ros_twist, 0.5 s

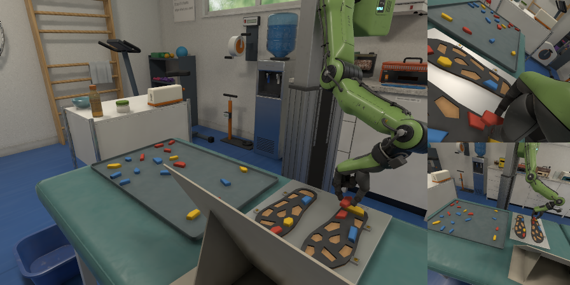R 395 -388 62, 2 -1 -100, -96 -27 -1, 8, tips 15 30 124, 15 61 126, 7 45 63, -10 42 56. Base. Camera 778 -949 452, -85 39 -36, 42 91 -2

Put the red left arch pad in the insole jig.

twist: {linear: {x: 0.003, y: -0.002, z: -0.004}, angular: {x: 0.00, y: 0.01, z: 0.00}}
gripper: {position: 0.000}
thumb: {thumb_x: 0.002, thumb_y: -0.001, thumb_z: 0.002}
index: {index_x: 0.000, index_y: 0.000, index_z: 0.000}
middle: {middle_x: 0.000, middle_y: 0.000, middle_z: 0.000}
ring: {ring_x: 0.000, ring_y: 0.002, ring_z: 0.000}
cmd_vel: {linear: {x: 0.199, y: -0.017}, angular: {z: -0.366}}
